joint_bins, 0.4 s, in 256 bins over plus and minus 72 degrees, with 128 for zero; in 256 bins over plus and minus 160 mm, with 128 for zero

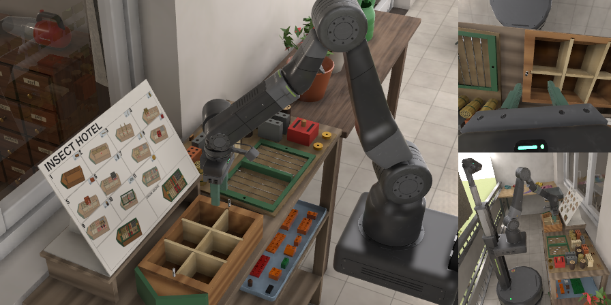R joints -28 32 97 0 51 19, 474 148 971, 0 0 -100, -15 99 0, 54. Torso joints 492. Base. Camera -94 1282 1995, 35 -74 -58, -90 -43 0

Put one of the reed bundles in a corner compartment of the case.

148 133 118 128 133 90 125 128 128 128 128
